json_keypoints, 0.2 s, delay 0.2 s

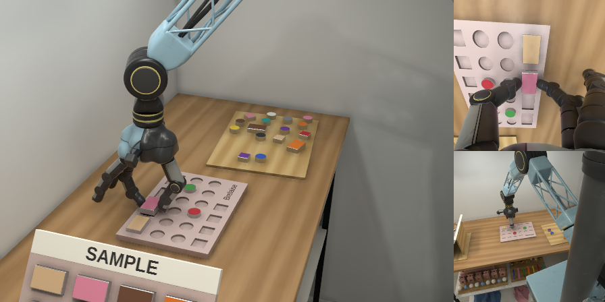R 815 114 40, 0 0 -100, 98 -22 0, 28, tips 0 -27 176, 30 107 169, 0 24 178, -30 108 169. Camera 584 1146 694, 7 -89 -46, -100 -9 3
{"arm": {"points": [814.8, 114.0, 160.4, 791.4, 119.3, 40.5, 838.2, 108.9, 40.4], "thumb": [0.0, -27.0, 176.1], "index": [30.3, 107.5, 169.3], "middle": [0.0, 24.3, 177.8], "ring": [-30.3, 108.1, 169.5]}}

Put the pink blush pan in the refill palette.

{"arm": {"points": [814.6, 113.8, 156.6, 790.1, 119.3, 36.6, 839.2, 108.4, 36.6], "thumb": [0.0, -28.0, 176.1], "middle": [0.0, 25.3, 177.8], "ring": [-30.3, 108.3, 169.1]}}
